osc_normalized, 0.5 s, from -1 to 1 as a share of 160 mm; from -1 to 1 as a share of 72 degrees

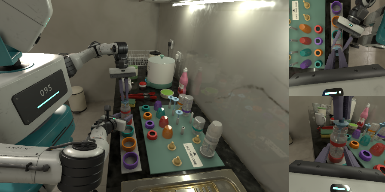R 323 293 57, 20 91 -37, 97 -22 -1, 54. L 321 295 174, 10 -23 -97, -91 -41 0, 12. Base. Camera 498 -359 589, -9 86 -51, 99 12 3

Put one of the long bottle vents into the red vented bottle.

[0.000, 0.000, 0.000, 0.000, 0.000, 0.000, 0.31, 0.005, -0.009, -0.077, -0.003, 0.006, 0.000, 0.60, 0.000, 0.000, 0.000]
